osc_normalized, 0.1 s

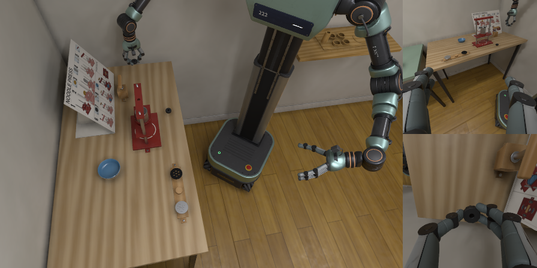R 249 -666 139, -3 -2 -100, 76 -64 -1, 20, tips 0 -17 145, 12 19 146, -12 20 146. L 445 300 255, 29 -86 -41, -96 -27 -11, 126, tips 0 75 145, 12 -74 147, -12 -74 147. Base. Camera 1066 151 1152, -49 -23 -84, -49 87 5

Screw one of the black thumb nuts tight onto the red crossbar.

[0.065, 0.032, 0.046, 0.006, 0.006, 0.115, 0.92, 0.000, 0.000, 0.000, 0.000, 0.000, 0.000, 0.000, 0.000, 0.000, 0.000, 0.000, 0.000, 0.000, 0.000, 0.000, -1.00, 0.000, 0.000, 0.000, 0.000, 0.000, 0.000, 0.000, 0.000, 0.000, 0.000, 0.000, 0.000]
